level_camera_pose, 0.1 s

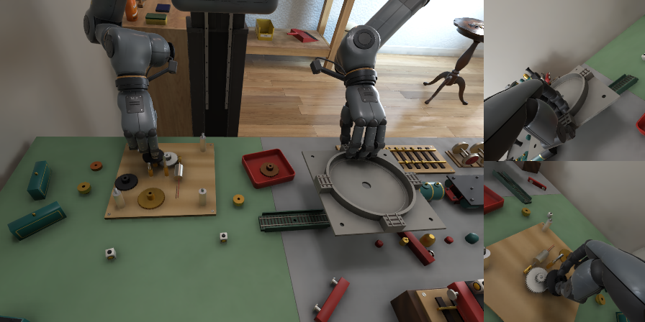R -174 449 461, -1 100 0, 25 1 -97, 1, tips 17 35 123, 25 60 125, 6 45 64, -14 43 56. L 270 386 435, 3 97 -25, -10 25 96, 20, tips 16 -25 123, 25 -62 124, 6 -61 124, -14 -67 121. Base. Camera 510, 6 71 70, 100 -9 0
R456612365499600500525501403001t500500500i500500500m500500500r500500500 L568597359503597475490525596020t500500500i500500500m500500500r500500500 B500500500

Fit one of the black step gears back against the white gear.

R456614365499600500525501403000t503510497i499490497 L567596359503597474490526596005t505462485i498524489m500514493r501507498
